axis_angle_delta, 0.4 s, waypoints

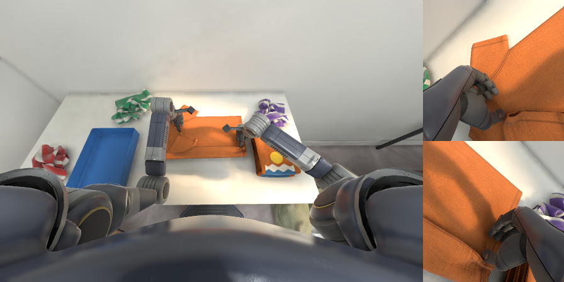R 432 -144 25, -25 0 -97, 97 1 -25, 24, tips 15 27 124, 21 67 125, 4 66 125, -13 67 122, -28 69 109. L 517 167 27, -25 0 -97, -97 -1 25, 26, tips 15 -26 124, 21 -68 125, 4 -67 125, -13 -68 122, -27 -70 109. Base. Head 0 62. Camera 98 -1 660, 47 0 -88, 0 -100 0

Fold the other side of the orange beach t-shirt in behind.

right position: 12.7 0.1 2.0; rotation: 0.00 -1.00 -0.01 13.8; gripper: 2.5; thumb: 0.0 0.0 0.0; index: 0.0 0.0 0.0; middle: 0.0 0.0 0.0; ring: 0.0 0.0 0.0; little: 0.0 0.0 0.0
left position: 12.9 -0.2 2.1; rotation: 0.01 -1.00 -0.01 13.8; gripper: 2.7; thumb: 0.0 0.1 0.0; index: 0.0 0.0 0.0; middle: 0.0 0.0 0.0; ring: 0.0 0.0 0.0; little: 0.0 0.0 0.0
base: 0.0 0.0 0.0
